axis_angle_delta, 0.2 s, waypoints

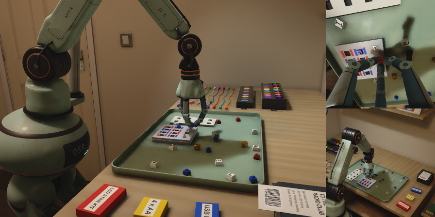R 443 83 54, 1 0 -100, 79 -61 1, 8, tips 0 -14 146, 11 8 146, -7 4 143. Base. Camera 644 -768 352, -32 91 -27, 95 32 -4

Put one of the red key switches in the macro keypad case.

position: -3.9 -0.5 0.0; rotation: 0.04 0.07 1.00 6.5; gripper: 0.0; thumb: 0.0 0.5 -0.2; index: -0.4 -0.6 -0.3; middle: 0.0 0.0 0.0
base: 0.0 0.0 0.0
